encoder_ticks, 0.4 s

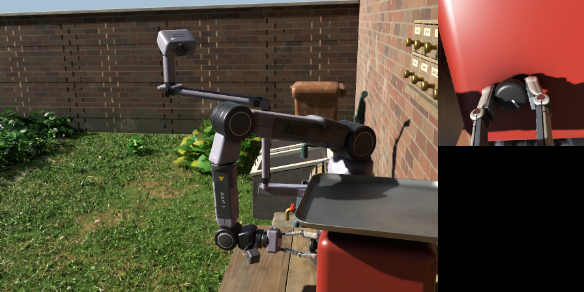R joints 53 70 112 -137 -88 -105, 240 -94 150, 11 99 -1, 22 -3 -98, 31. Camera 1250 -80 655, -94 -21 -26, -21 98 -3
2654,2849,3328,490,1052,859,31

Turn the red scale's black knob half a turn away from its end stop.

2654,2853,3325,485,1048,372,20
